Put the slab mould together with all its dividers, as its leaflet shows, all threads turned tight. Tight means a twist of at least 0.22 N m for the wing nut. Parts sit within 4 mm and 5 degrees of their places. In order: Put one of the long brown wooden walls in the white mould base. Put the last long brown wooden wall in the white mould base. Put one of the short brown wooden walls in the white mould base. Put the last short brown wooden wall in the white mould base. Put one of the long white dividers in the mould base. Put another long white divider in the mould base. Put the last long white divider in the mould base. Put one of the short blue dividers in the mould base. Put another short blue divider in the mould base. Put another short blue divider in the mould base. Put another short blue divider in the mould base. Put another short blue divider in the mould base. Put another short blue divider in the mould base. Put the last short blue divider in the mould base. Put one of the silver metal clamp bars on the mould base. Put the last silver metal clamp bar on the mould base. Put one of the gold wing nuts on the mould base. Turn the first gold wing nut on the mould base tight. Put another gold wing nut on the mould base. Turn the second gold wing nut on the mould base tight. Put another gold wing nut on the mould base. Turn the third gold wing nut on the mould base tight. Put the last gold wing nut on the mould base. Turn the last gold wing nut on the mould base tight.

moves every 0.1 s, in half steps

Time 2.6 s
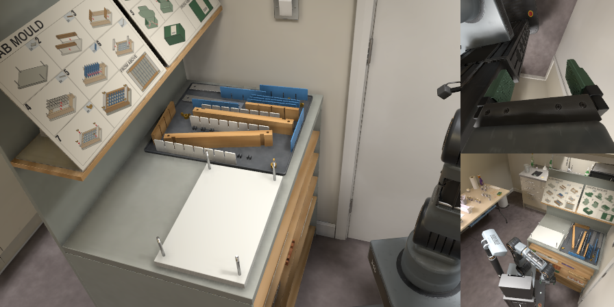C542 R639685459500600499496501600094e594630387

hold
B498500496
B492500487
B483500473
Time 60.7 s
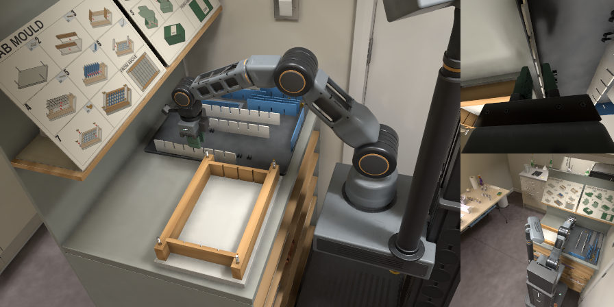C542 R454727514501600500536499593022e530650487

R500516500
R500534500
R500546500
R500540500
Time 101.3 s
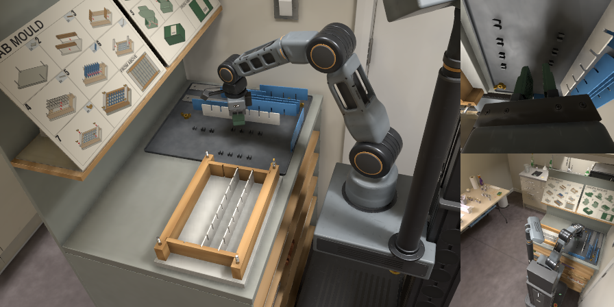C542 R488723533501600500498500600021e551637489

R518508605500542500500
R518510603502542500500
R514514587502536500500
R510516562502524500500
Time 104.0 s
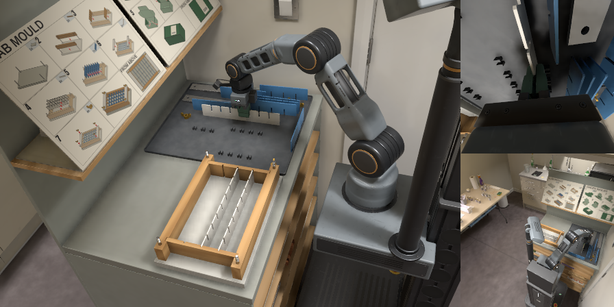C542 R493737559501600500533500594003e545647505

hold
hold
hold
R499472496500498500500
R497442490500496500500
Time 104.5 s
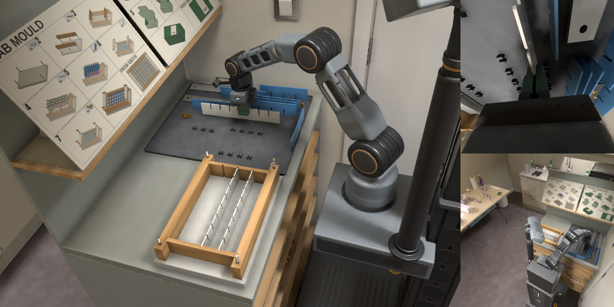C542 R492733559501600500532500595003e546647504

R494422473500488500500
R488418454500480500500
R481428435500472500500
R479442420500466500500
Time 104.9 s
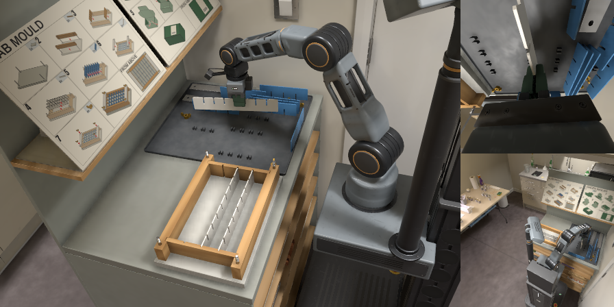C542 R489716547501600501516499599003e550640496

R476456412498462500500
R474468408498460500500
R473480405500458500500
R473486403500458500500
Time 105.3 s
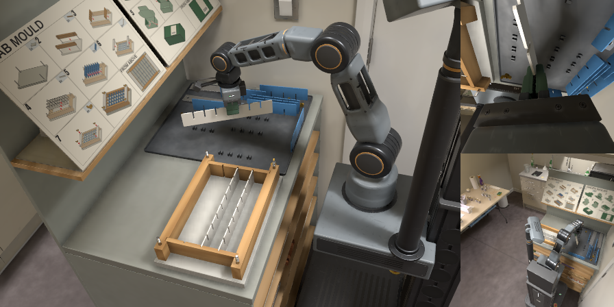C542 R484710526501600501484499599003e553635486

R473490401498458500500
R471494403498458500500
R471498403500458500500
R471498401500458500500
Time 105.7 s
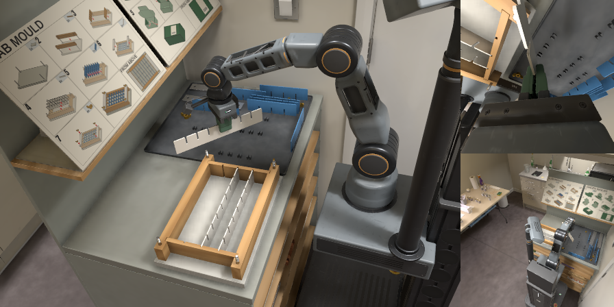C542 R478709508501600501457500590003e554634478

R473498401498456500500
R473496403498458500500
R471496401498458500500
R471498401500458500500
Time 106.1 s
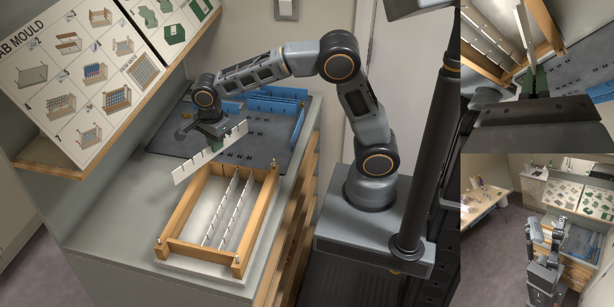C542 R471708483501600501427500569003e552634473

R473500403500458500500
R473502401498456500500
R472516407498460502500
R475532414498464502500
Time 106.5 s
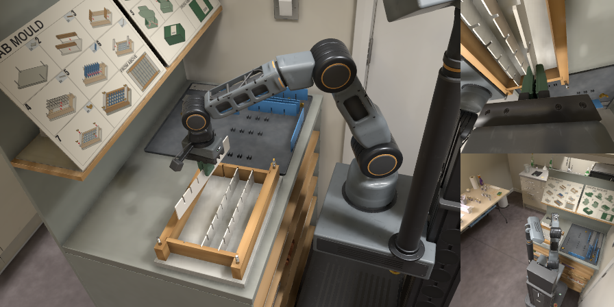C542 R465710462501600501409500542003e547636467

R484542441500474500500
R492544471500486500500
R497530492
R500510500
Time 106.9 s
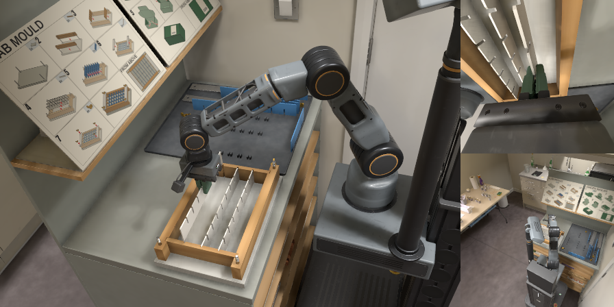C542 R464718455501600501406501533003e543638464

hold
hold
R500500500
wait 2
R500510500
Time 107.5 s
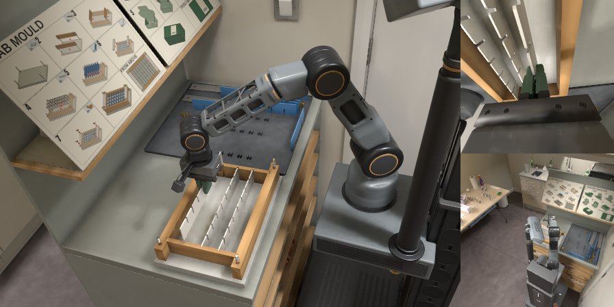C542 R464718455501600501406500534003e543638464

R500518502
R500514502
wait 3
R500500500
hold
hold
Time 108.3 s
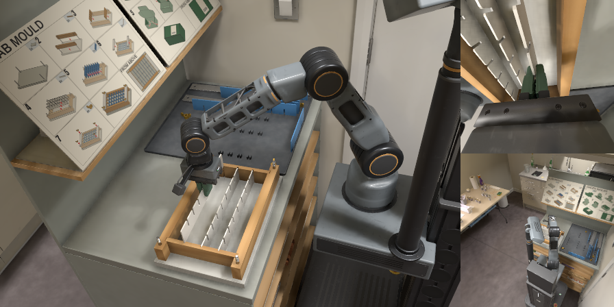C542 R464721456501600501406501534003e542639464

R500508500
R500516498
R500526498
R500532500
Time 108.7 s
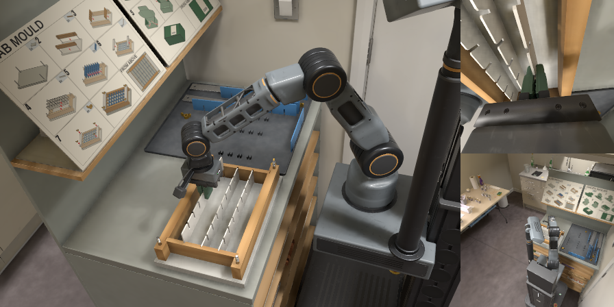C542 R464723455501600501406501534003e541639464

R500534502
R500534502
R500526500
R500518500
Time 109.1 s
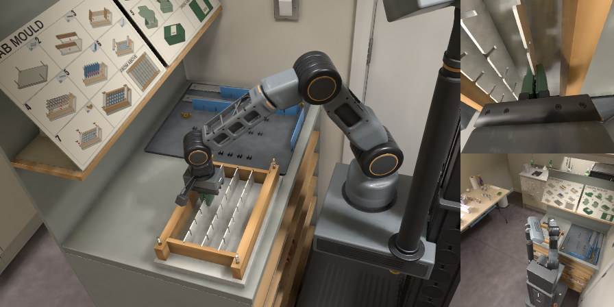C542 R464731456501600501406501534003e538641463

R500508500
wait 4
R500502500500500500511
hold
hold
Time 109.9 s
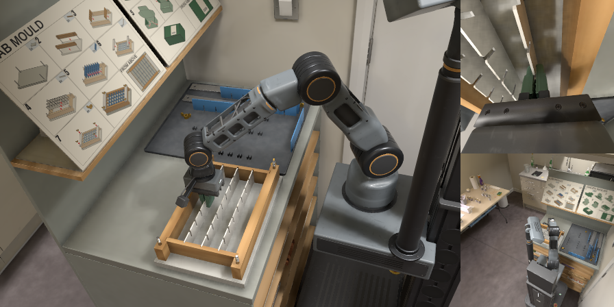C542 R464732455501600501406500534006e538641463

R500502500
hold
hold
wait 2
R500468500
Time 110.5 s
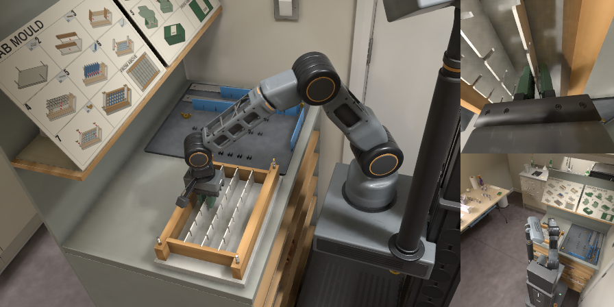C542 R464732455501600501406501534014e538641463

R500436500
R503414505
R513412512500500500507
R537444537
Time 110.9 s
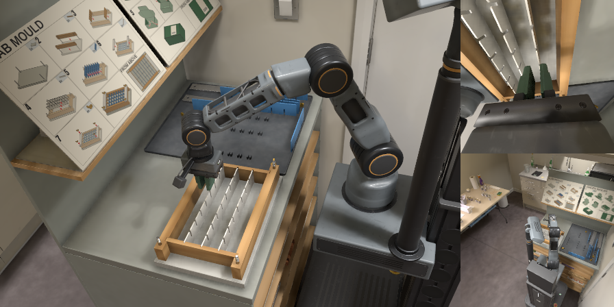C542 R466714458500600501406500534014e545637465

R562482563
R571506574
R574512577
R576514577
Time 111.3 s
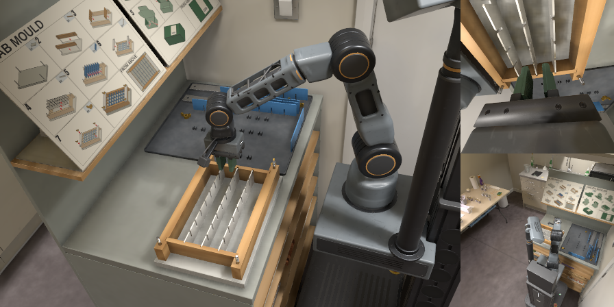C542 R482714474500600500406500534021e558632469

R574516577
R574516577
R575516575
R575516575
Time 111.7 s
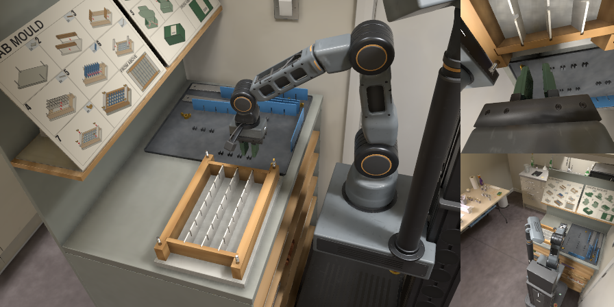C542 R498718491500600500406500534021e570629471

R574514577
R574514577
R574516577
R572516576
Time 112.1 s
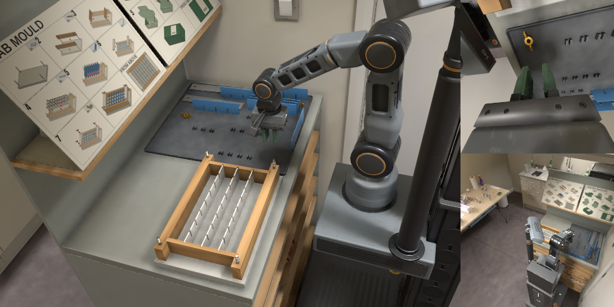C542 R514721507500600499406500534021e578628470

R574514577
R574514577
R573516575
R560518563
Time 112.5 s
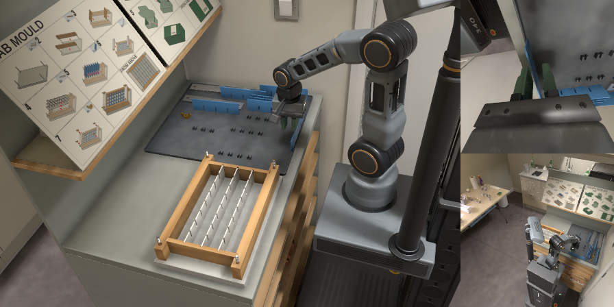C542 R530724523500600499406500534021e579628470

R542518544
R521512523
R507506509
hold
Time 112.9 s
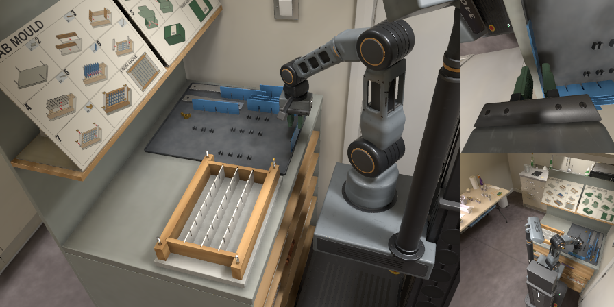C542 R534726527500600500406501534021e578628472

hold
hold
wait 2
R500524500
R500548500
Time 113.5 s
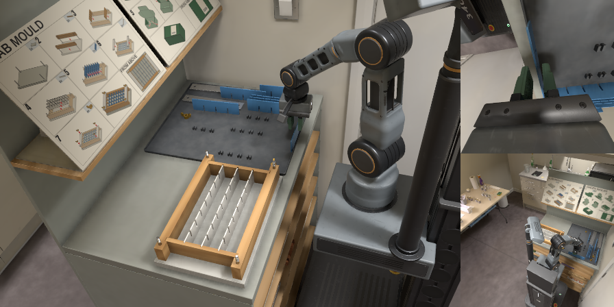C542 R534728527501600500406501533021e577628473

R500544502
R500524500
R500510500
R500504500
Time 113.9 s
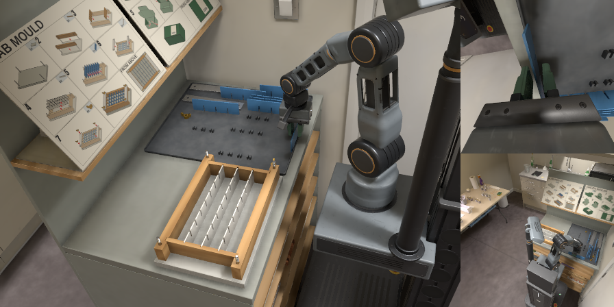C542 R534735528501600500406501533021e574629477

hold
R500498500500500500480
hold
R500500500
hold
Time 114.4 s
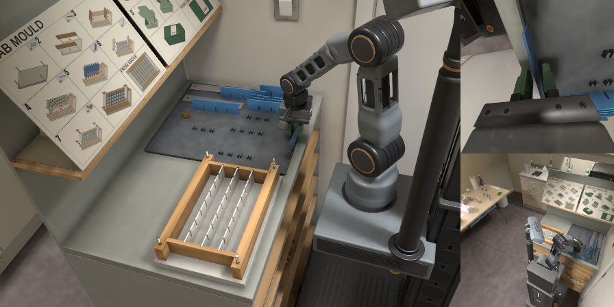C542 R534735528501600500406501533020e574629477

hold
hold
hold
hold
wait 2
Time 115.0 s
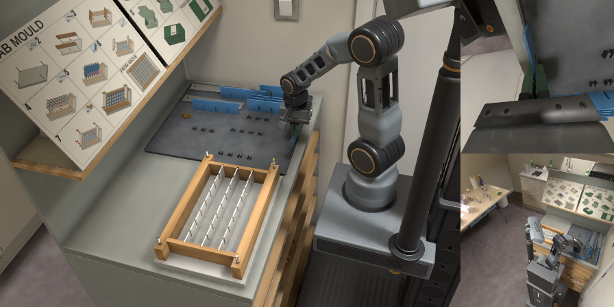C542 R534735527501600500406501533003e574629477

R498468498500502500500
R493436491500504500500
R481418473500510500500
R469416459500518500500
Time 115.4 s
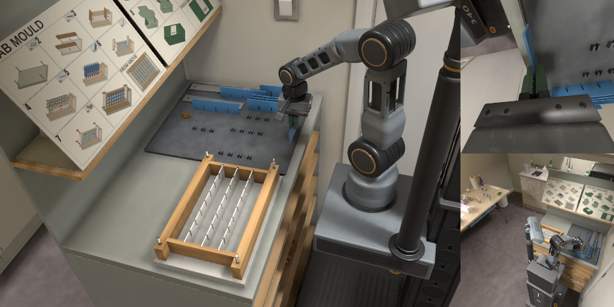C542 R532723525501600500407501537003e580628470

R457426444500526500500
R449440430498530500500
R442456421498534500500
R439472417498536500500
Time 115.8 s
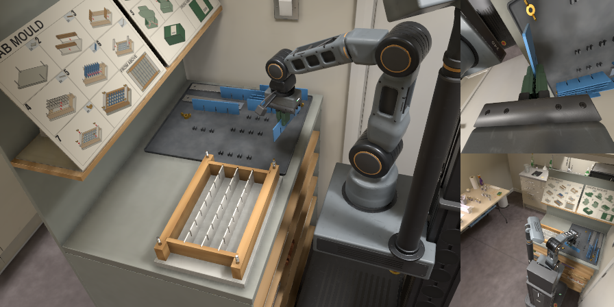C542 R523710513501600501416501554003e586628465

R437482415498538500500
R435490414498538502500
R435496412500538502500
R436500410500538500500
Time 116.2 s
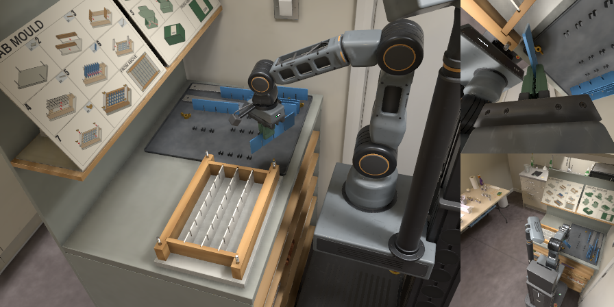C542 R508707491501600501437500578003e584628467

R434502410498538500500
R433504412498540502500
R435506412498540502500
R436506410498538500500
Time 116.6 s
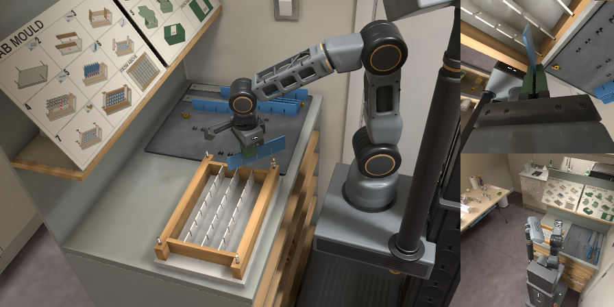C542 R494707472501600501463500593003e574629469

R434504410500538500500
R432504410500540502500
R434506410498540502500
R435506412498538500500
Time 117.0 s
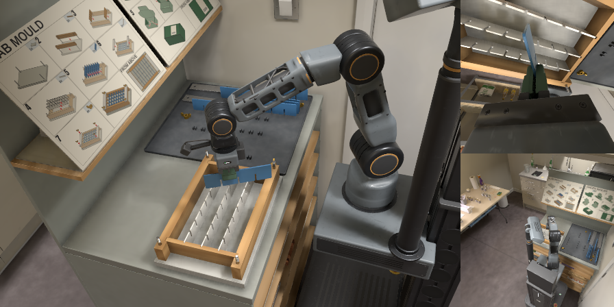C542 R481708455501600501488499599003e559631465

R433504412500538500500
R434506410500538502500
R436514410498538502500
R439522417498536500500
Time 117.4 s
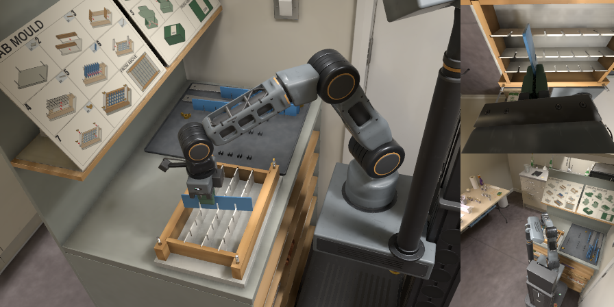C542 R465709433501600501520499598003e544638457

R454536439500526500500
R473546464500516502500
R488532486
hold
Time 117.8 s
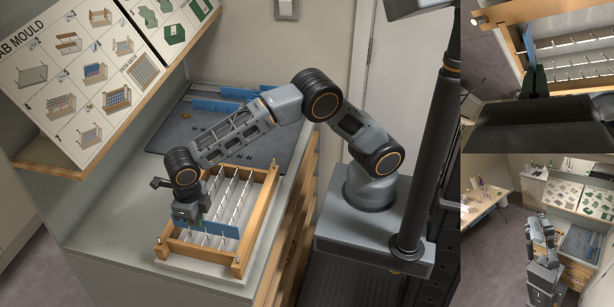C542 R459716424500600501533499594003e536645452

R500502500
hold
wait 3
R502502500
R502508500
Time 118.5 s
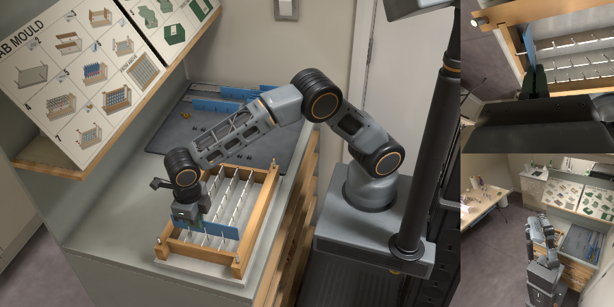C542 R459717424500600501533499594003e536645452

R502526500
R500546500
R500554500
R500552500500502500500
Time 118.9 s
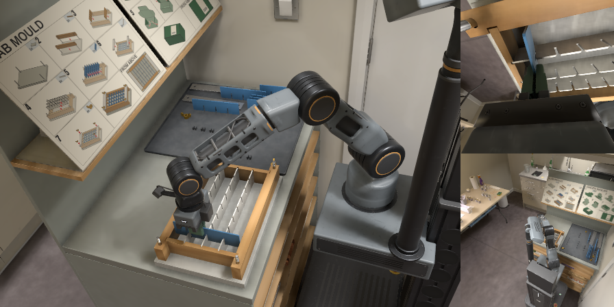C542 R459725424500600501533499594003e534646451

R500538500
R500522500
hold
hold
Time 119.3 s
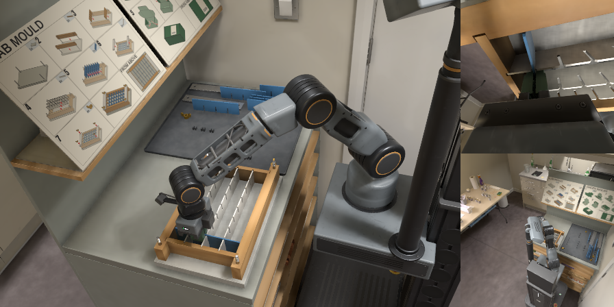C542 R459731424500600501534499594003e533648450

hold
hold
hold
R500502500500500500511
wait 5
